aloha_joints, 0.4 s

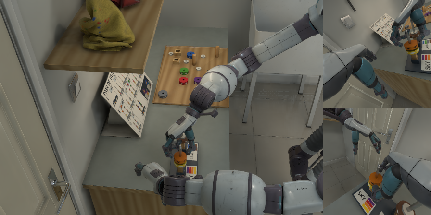R joints 64 6 -63 88 32 -55 46, 684 316 131, -5 40 -92, 87 47 16, 34, tips 23 21 139, 23 96 141, 9 54 92. L joints 65 64 -55 74 118 -48 -61, 766 486 149, 18 -18 -97, -67 70 -26, 119, tips 22 14 152, 30 -130 154, 6 -130 154. Torso joints 526. Base. Camera 598 1230 1225, 12 -73 -67, -99 -13 -4
[1.134, 1.124, -0.958, 1.297, 2.068, -0.840, -1.060, 1.00, 0.022, 0.014, 0.152, 0.030, -0.130, 0.154, 0.006, -0.130, 0.154, 1.114, 0.103, -1.108, 1.529, 0.560, -0.963, 0.796, 0.28, 0.023, 0.021, 0.139, 0.023, 0.096, 0.141, 0.009, 0.054, 0.092, 0.526, 0.000, 0.000, 0.000]

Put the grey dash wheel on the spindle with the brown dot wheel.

[1.135, 1.124, -0.958, 1.298, 2.067, -0.839, -1.059, 1.00, 0.022, 0.014, 0.152, 0.030, -0.130, 0.154, 0.006, -0.130, 0.154, 1.143, 0.178, -1.038, 1.663, 0.574, -1.092, 0.862, 0.28, 0.023, 0.021, 0.139, 0.023, 0.096, 0.141, 0.009, 0.054, 0.092, 0.526, 0.000, 0.000, 0.000]
